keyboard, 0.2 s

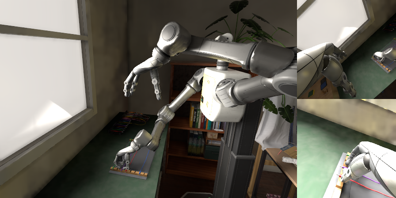R -145 697 855, -8 95 -29, -97 -1 26, 3, tips 17 37 122, 19 66 123, 7 47 80, -11 43 71. L -11 169 627, 0 100 0, 93 0 -37, 104, tips 9 10 133, 25 -112 135, 6 -113 135, -11 -113 131. Base. Camera 718, 1 29 96, 100 -2 0

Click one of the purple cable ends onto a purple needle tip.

-
